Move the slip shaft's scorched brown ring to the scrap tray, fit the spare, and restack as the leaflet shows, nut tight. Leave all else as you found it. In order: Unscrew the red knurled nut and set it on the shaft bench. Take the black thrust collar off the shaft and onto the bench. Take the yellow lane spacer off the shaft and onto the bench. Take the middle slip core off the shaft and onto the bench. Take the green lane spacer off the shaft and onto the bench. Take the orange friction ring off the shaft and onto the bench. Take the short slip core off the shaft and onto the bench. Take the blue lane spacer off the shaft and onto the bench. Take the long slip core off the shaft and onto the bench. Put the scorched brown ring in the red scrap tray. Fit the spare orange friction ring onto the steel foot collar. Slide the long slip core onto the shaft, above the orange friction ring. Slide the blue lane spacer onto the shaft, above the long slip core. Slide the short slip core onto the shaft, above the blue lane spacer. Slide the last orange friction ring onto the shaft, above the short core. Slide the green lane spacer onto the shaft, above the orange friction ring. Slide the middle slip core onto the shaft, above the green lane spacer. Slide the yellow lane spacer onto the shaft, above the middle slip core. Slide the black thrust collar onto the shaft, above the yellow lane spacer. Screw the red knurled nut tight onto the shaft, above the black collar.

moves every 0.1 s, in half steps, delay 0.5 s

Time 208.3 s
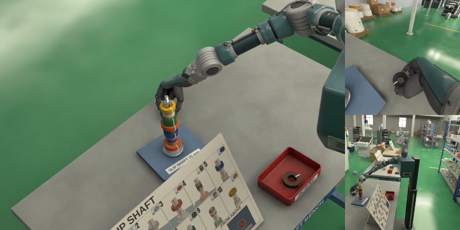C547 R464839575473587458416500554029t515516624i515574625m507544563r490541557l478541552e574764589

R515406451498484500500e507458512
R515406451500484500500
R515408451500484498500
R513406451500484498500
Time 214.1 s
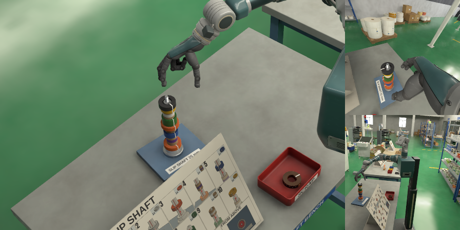C547 R480785548493590456401498512077t515500624i524591626m506593625r490540566l478539560e583739599

R545552485516464499500t499494500i500502500m500501500r500500501l500500501
R538552476516464503500
R532554468514464507500
R527554460513464509500e490518495
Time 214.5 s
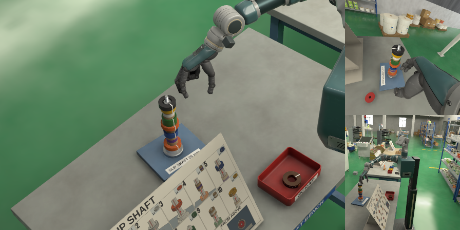C547 R492796548502594466401497486050t516516624i524581626m506583625r490540565l479539559e590741600

R523556453513464509500e482516495
R515556449511464509500
R512556445511464509500
R512556445511464509500
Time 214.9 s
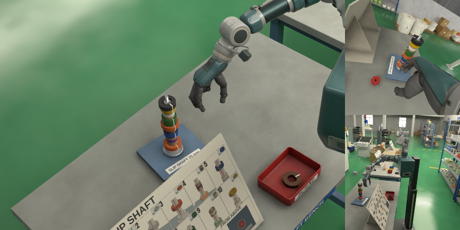C547 R501807546508597479408499460053t515513624i524581626m506582625r490540566l479539560e592744599

R512554445511466509500
R511546453511470509500
R508536462508478506500
R505520478504488504500
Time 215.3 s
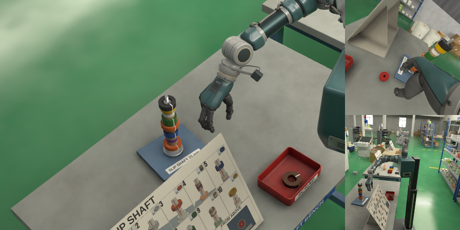C547 R506819537506599490422498437055t515512624i524582626m506582625r490540566l479539560e589749598

hold
hold
hold
R500522500
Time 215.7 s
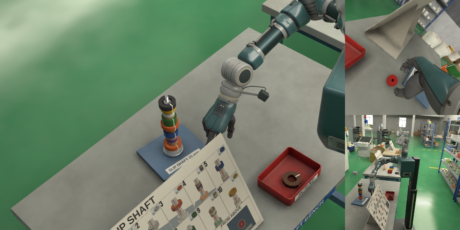C547 R507830527501600499439500421055t515512624i524582626m506582625r490540566l479539560e581755595

R500544502
R500548500
R500540498t500504500i500497500m500498500
R500524498t500509500i500492500m500492500
R502510498t500512500i500488500m500489500
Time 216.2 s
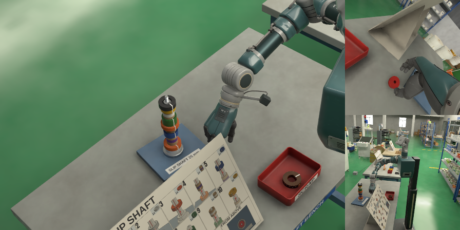C547 R508832525500600500442500419055t515512624i524582626m506582625r490540566l479539560e580757594

Rt500510500i500492500m500489500
Rt500503500i500494500m500496500
R500500496t501500499i500497499m500501500
Rt502517496i499490498m500494498r500500499l500500499
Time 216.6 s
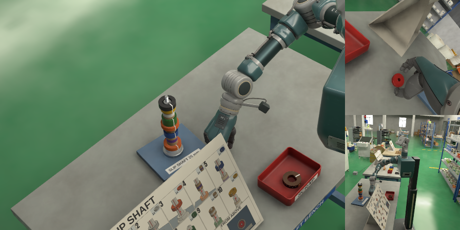C547 R507841526500600500442500419054t515513624i524581626m506582625r490540566l479539560e579761592

Rt504533489i498484495m500486495r500500497l501500497
Rt505543483i497478493m499481493
Rt505540484m499482493r500500497l501500497
Rt505539485i497477493r500500497
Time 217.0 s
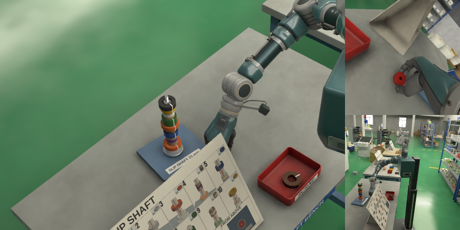C547 R507842526500600500442500419036t514521625i524573626m506571625r490540566l479539560e579762592

Rt504535487i498479494m500484494r500500497l500500498
Rt504531489i498481495m500486495r500500497l500500498
R500498498t503526492i498485496m500489496l500501498
R500486498t502523494i498486497m500491497r500501497l500501498
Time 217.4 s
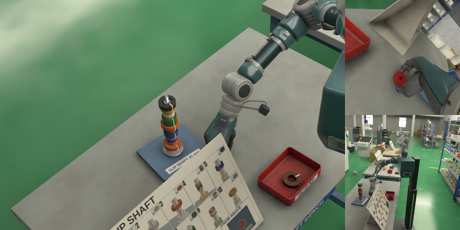C547 R507842526500600500442500419033t515523624i524572625m506570625r490540563l479539557e579762591

R500470498t502521494i499487497m501492497l500501498e499480508
R498448498t502520495m501492498l500501498
R496432500502498500500i499488497r499501499
R492434499500488500500t502522494i498487497m499491497l500501499
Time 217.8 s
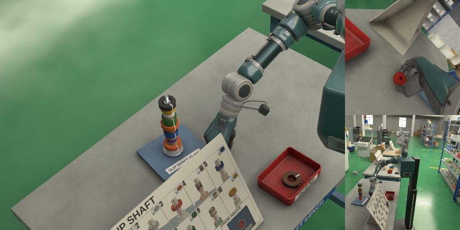C547 R507842526500600500442500419033t514523624i524571625m505570625r490540560l479539555e579762592

R488446499500476500500t503523494i498486497m499490497r500501499
R484452501500468500500t503524493r500502499
R480450501500462498500t503525493i498485496m500489496
R478446501500460498500
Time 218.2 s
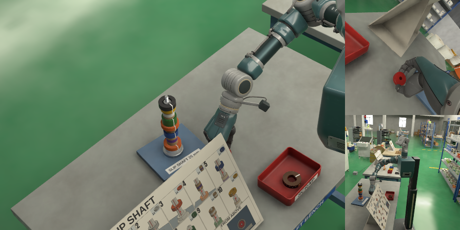C547 R507836526500600500442500419034t514522624i524571626m506570625r490541557l479541552e579758593

R478446501500462500500
R480448501500462500500
R478448501500460500500e457478487
R478448501500460500500
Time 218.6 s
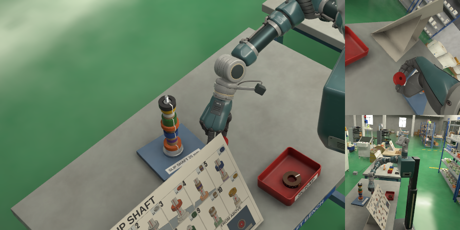C547 R505824527499600500455500411033t514522624i524571626m506570625r490542556l478542551e577753594

R476446502500462500500
R478446503500462500500
R478448501502462500500
R478448501502462500500
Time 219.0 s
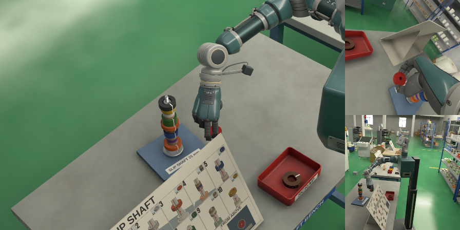C547 R500813527500600500482500402033t514522624i524571626m506570625r490543556l478542551e570750592

R478448501500462498500
R478446501500462498500e454470471
R478448503502462500500
R476450502502460500500
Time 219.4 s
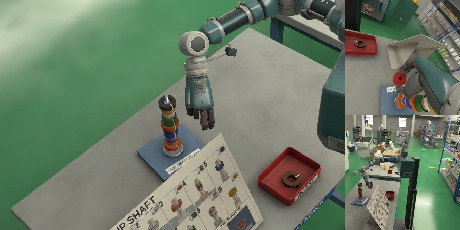C547 R495802528500600499511499401033t514522624i524571626m506570625r490543556l478542551e560745589

R474454500500460500500
R472458500500462500500
R470464502502462500500
R466468504502462500500e449468445
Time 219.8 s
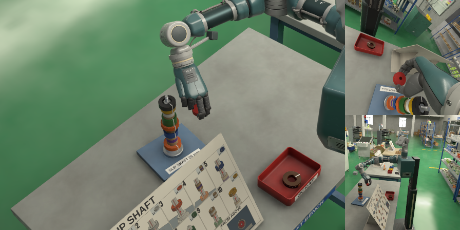C547 R491792529500600499535499406033t514522624i524571626m506570625r490543556l478542551e550740583

R462474504502462500500
R458478505502462500500
R456486505502462500500
R460492505502468500500e453442415
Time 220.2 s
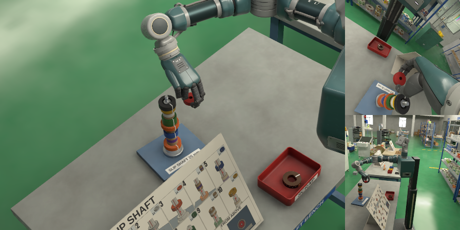C547 R485781530500600499563499423033t514522624i524571626m506570625r490543556l478542551e541735575

R468494504502474500500e467438418
R482492503502486502500e481466447
Re491494477
hold
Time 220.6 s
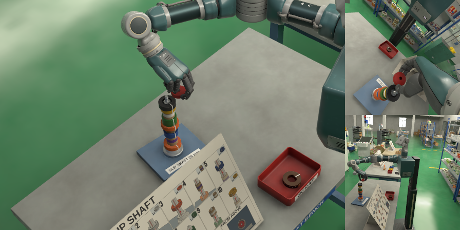C547 R476775531500600499582500443033t514522624i524571626m506570625r490543556l478542551e531729562

R502500500t504525493
hold
hold
hold
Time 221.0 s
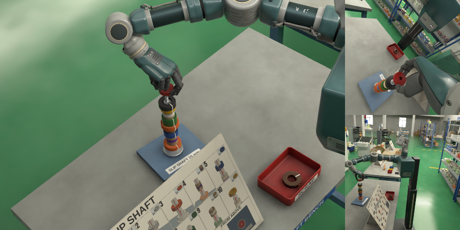C547 R469773532500600500592500460033t514522624i524571626m506570625r490543556l478542551e524719548

hold
R504500498
hold
R504500498
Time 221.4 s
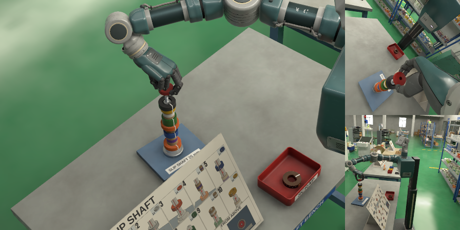C547 R469774532500600500592500460033t515522624i524571626m506570625r490543556l478542551e524719547

hold
hold
hold
R500510496
R498522496
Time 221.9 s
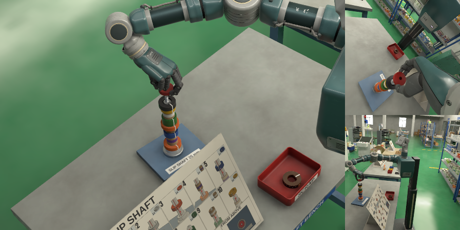C547 R469774532500600500592500460033t515522624i524571626m506569625r490543556l478542551e524719548

R498526496
R500520498
R502510498
Re498516498
hold
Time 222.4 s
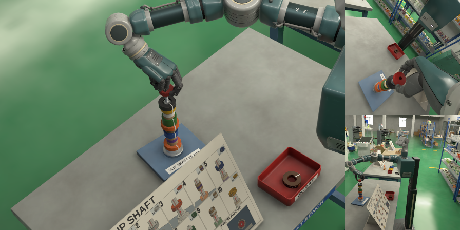C547 R469775532500600500592500460033t515522624i524571626m506569625r490543556l478542551e524720548

hold
hold
R502508498
R502514498500508502500
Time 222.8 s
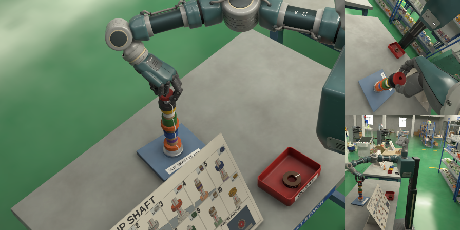C547 R469779532500600500592500460033t515522624i524571626m506570625r490543556l478542551e523722547

R502512498500544502500
R502504498500582500500
R502500498500604500500
R504502498500608500500
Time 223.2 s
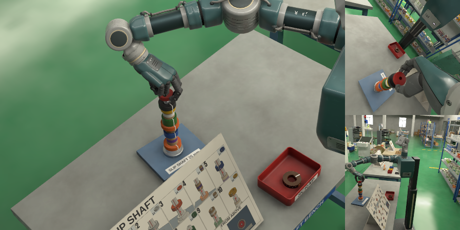C547 R469779532500600500592500460033t515522624i524571626m506570625r490543556l478542551e523724547

R504500498500610502500e574494601
R504500496500610502500
R504502496498610502500t504526492e581478579
R504502496498608502500
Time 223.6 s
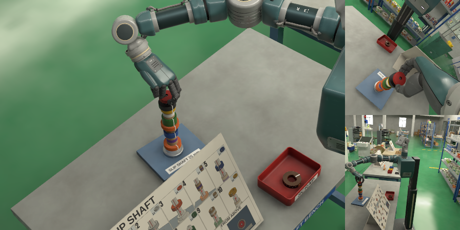C547 R468781532500600500569500428033t515522624i524571625m506570625r490543556l478542551e526726555

R504502496500602500500e558452540
R504502494500594500500
R504502494498582502500e526422500
R504502494500570502500
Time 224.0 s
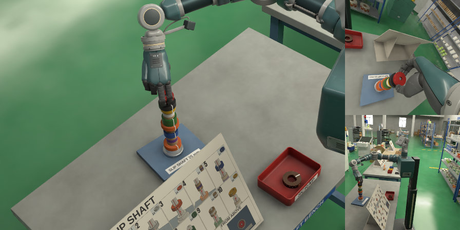C547 R468781533500600501497501400033t514522624i524571625m506569624r490543556l478542551e541724575

R502502494500562500500
R502502494500558500500t506527492
R502500494500552500500e476392412
R502500496502546500500t507527492i497485496e470402398
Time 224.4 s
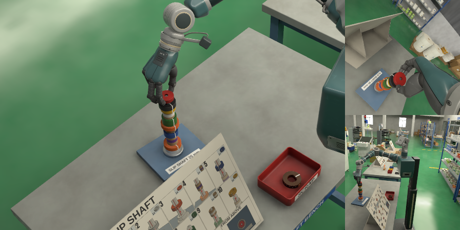C547 R469781533500600501432500427033t513522624i524571625m506570625r490543556l478542551e554714585

R504500496502542498500e475432414
R504500496500542498500e485472455
R504502496500542500500t506528492m500489496e494504498
R504502494500556500500e492534526
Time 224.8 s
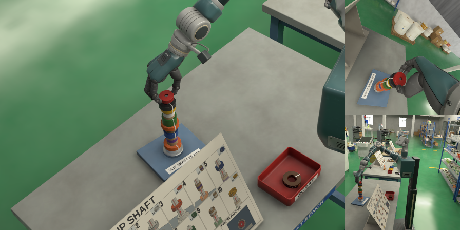C547 R469781533499600500407499463033t513522624i524571625m506570625r490543556l478542551e554694577

R502502494502582500500e480556533
R501502492502600500500e462574524
R501502492502606500500e449586511
R501500492500608500500e442588492
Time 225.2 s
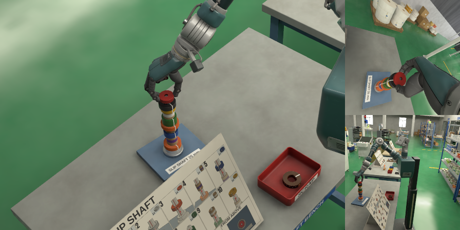C547 R469781533500600500401500489033t514522624i523571625m506570625r490543556l478542551e550679561

R500500494500608500500e440562464
R500500494502608500500
R500500494502608500500
R498500494502598500500t502514497i499492498m500494498e454532441
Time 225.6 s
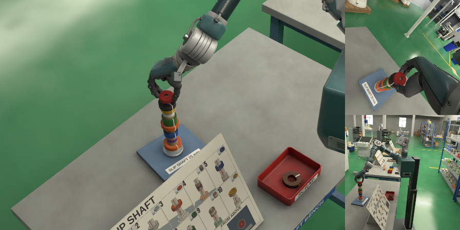C547 R469781533500600500414500551033t515522624i523571625m506570624r490543556l478542551e546689566

R498500494502576498500t500499500i500499500m500499500
R500500494500548498500i500501500m500501500
R500500496500522500500t502498500i500501500m500501500
R502500496500482500500t502498500i500502500m500501500
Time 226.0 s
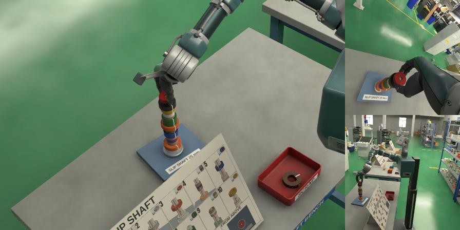C547 R469781533499600500475500597033t515522624i523571625m506570624r490543556l478542551e535702560

R502500496500434500500t501498500i500502500m500502500e522476529
R502500498500404500500t500492500i500508500m500508500r500498504l500499503
R502498498500394500500t500493500i500509500m501510500r500499503e548472561
R502500498500392500500i500505500m501507500r500498506l501498506
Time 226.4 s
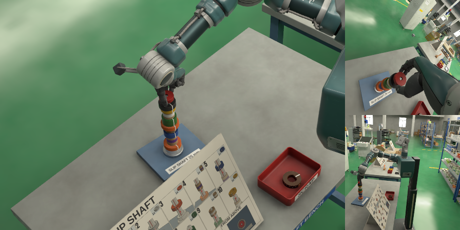C547 R469781532500600500523500597037t513520624i523573625m506572625r490543556l478542551e528707552

R502500498500392500500m500502500r500499505l500499503e560488570
R502500498498394500500m500499500r500500504l500500503
R500498498498394500500r500500502l500500502e566508570
R500500498498398500500r500500502
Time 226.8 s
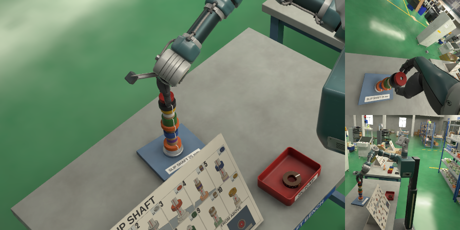C547 R469782532500600500473500596049t514515624i523579626m506578625r490542558l478541553e532703557

R500498498498410502500e547504541
R500500498498418500500r500500502l501500501e533498524
R500498498500428500500
R498498498498436502500
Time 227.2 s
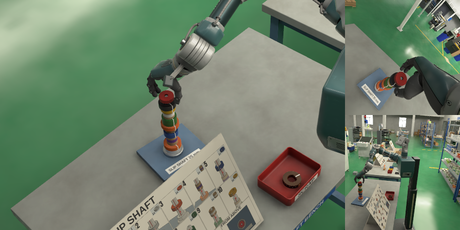C547 R469782532501600500413500549055t515512624i523582626m506582625r490541564l478540557e544700572

R498498500498440502500e511534521
R500500500498440500500
R500498496500434500500
R500500496500430500500
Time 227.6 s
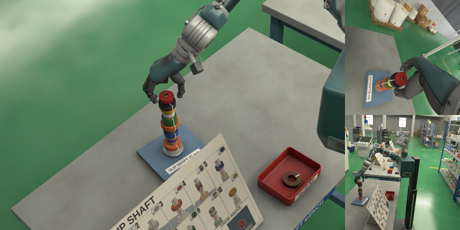C547 R469782532501600501401501485055t515512624i523582626m506582625r490541566l479540559e554701580

R500500498500424500500e480570499
R500500496500412500500
R500500494500402500500e440550460
R500500496500394500500
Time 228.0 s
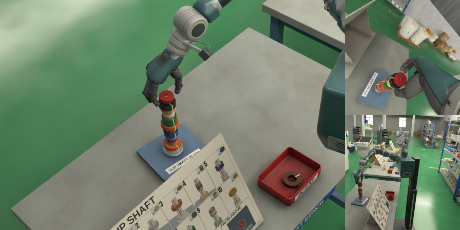C547 R469781532500600500417500444055t515512624i523582626m506582625r490541566l479540559e556708585

R500498496500392500500
R500500496500392500500e417514413
R500500496502392500500
R502498498502392500500
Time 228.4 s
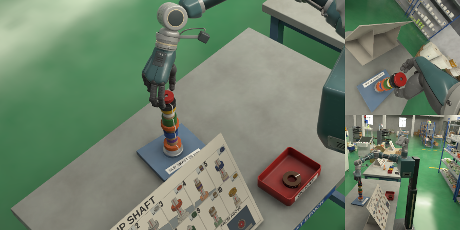C547 R469781532500600500463500407055t515512624i523582626m506582625r490541566l479540559e552723585

R502500498502396500500t500504500i500497500m500497500
R502498498504416500500t500509500i500491500m500491500
R502498498506440498500t500512500i500488500m500488500
R502498500504468500500t500501500i500499500m500499500
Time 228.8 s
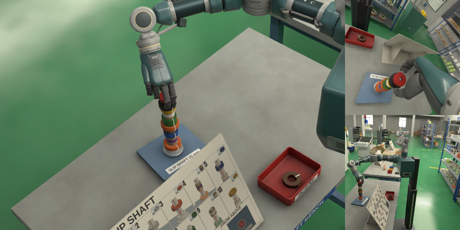C547 R469781532499600499539499408055t515512624i523582626m506582625r490541566l479540559e537729571

Rt501511498i500495499m500496499r500500498l500500499e491484479
Rt502528492i499487497m499489496r500500497l500500498e497488490
Rt505543483i498477493m499480492r500500497l500500497
Rt505538485i498480494m499483493r500500497
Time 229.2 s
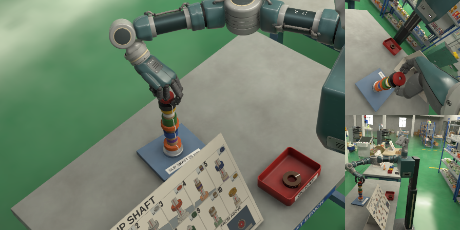C547 R469782532499600498585499448047t515516624i523578626m506578625r490541566l479540559e525729552

Rt504530490i498482496m500486496r500500497l501501498
Rt505533488i498481495m500485495r500500497l501501498
Rt505530490i498482496m500486496r500500497l500501498
R504498498502528500500t504524493i498486497m500490497l500500498
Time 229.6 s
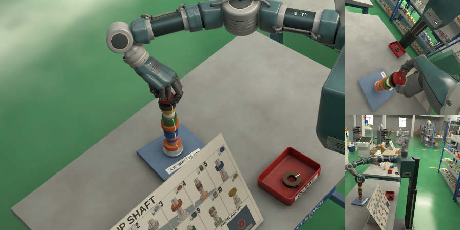C547 R468782532500600499592500460035t514522624i524573625m506572625r490541565l479540558e523726548

R504498498502570500500t504521494i498487497m500491497r500501497l500500498
R504500498500598500500i498488497l500501498e541502581
R504500498498608500500t503523494i498487497r500501498l500501498
R506500498498610500500t504526493i498487497m500491497e572494601
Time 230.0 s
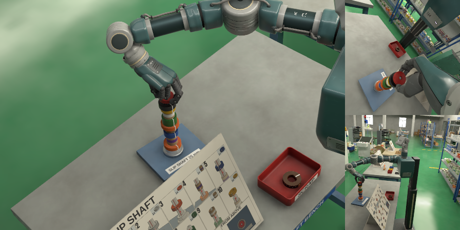C547 R468782532500600499592500460033t514523624i524573625m506570624r490541560l479541555e523726548

R506500496500610502500t505529491i498485497m500489497r499501499
R504500496500610500500t506530490m500489496e577482581
R504500494498608500500i498486496
R504500494498604502500t507530491i498486496r500501499e565454548
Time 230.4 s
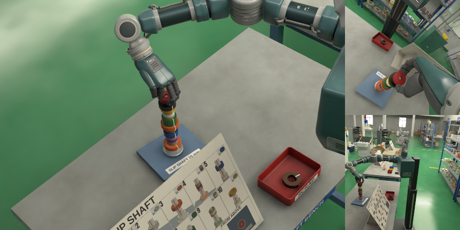C547 R468782532500600501560501420034t514522624i524572625m506570624r490542557l478541552e528726558

R504500494500598502500t507529491
R504500494500588502500
R504500494500576502500e515414485
R503500492500566500500
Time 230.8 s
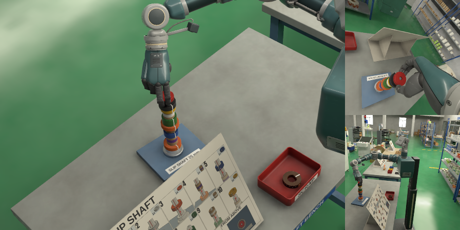C547 R468781533501600501485501401034t513522624i524571625m506570625r490542556l478542551e544723578

R503500492500560500500e482386431
R503500492500554500500e474386408
R502500494502546500500e472402400
R502500494502540500500e479438423
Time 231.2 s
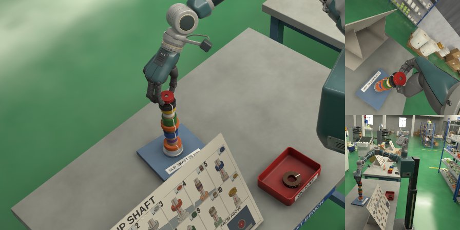C547 R469781533500600500426500433034t513522624i524572625m506570624r490543556l478542551e555710584

R502500494500536500500e487472457
R502500494500536500500t508529491e494500494
R502500494500538500500e497518516
R503500492502560500500e492538530
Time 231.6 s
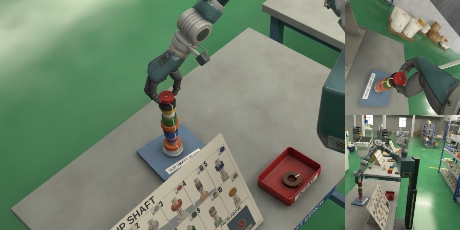C547 R469782533500600500405500469034t513522624i524571625m506570624r490543556l478542551e552687571

R501500492502584500500e478560531
R501500492502600502500e461576522
R499500492502606502500e448578501
R499500492502608500500e439582484
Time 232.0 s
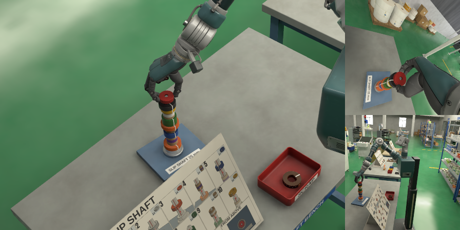C547 R469782533500600500400500492034t513522624i524572625m506570624r490543556l478542551e550679561

R499500492500608500500e438564462
R498500494500608500500e442542442
R498498494502608500500t506527492i498487497m500490497
R498498494502592500500t503512498i499494499m500495499
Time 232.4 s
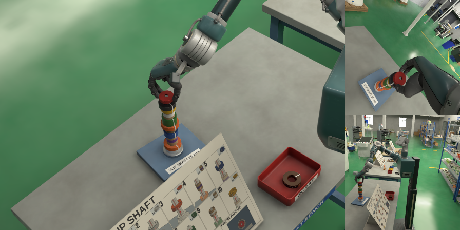C547 R469782533500600500416500555034t515522624i524572625m506570624r490543556l478542551e546690567

R498498496502570500500t500499500i501500500m500499500
R498498496502542500500i500501500m500500499
Rt501498500i500501500m500501500
R500500496500472500500t501498500i499502500m500502500e507488508
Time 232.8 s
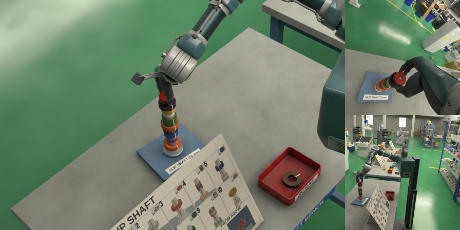C547 R469782532500600499479501598034t515522624i524572625m506570624r490543556l478542551e534702560

R500500498500426500500t501496500i500503500m500503500
R502500498500400500500t500492500i500509500m501509500r500498504l500498504e541468553
R502500498500394500500t500493500i500507500m501509500r500499504l500499503
R502498498500392500500i500503500m500504500r500498507l501498506e556480568
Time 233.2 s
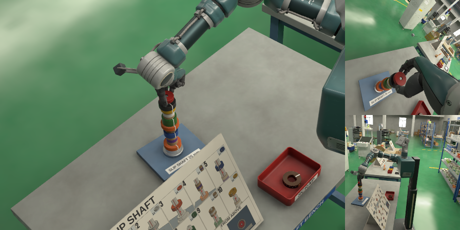C547 R469782532500600500522500598037t514521624i524573625m506572625r490543556l478542551e528708552

R502500498498392500500
R502500498498392500500r500501503l501499504e566498572
R502500498498394500500r500500502l500500502
R500498498500402500500r500500502
